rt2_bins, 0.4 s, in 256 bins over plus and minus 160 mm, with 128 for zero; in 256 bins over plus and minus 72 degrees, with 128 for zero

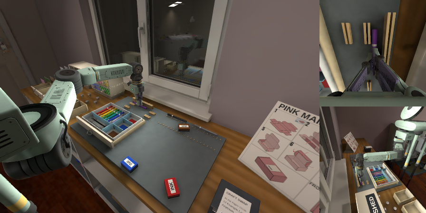R 803 241 43, 1 0 -100, 100 -1 1, 0. Base. Camera 207 -396 563, 67 51 -54, 61 -79 0

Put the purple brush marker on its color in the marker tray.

0 126 128 142 128 118 128 208 128 128 128
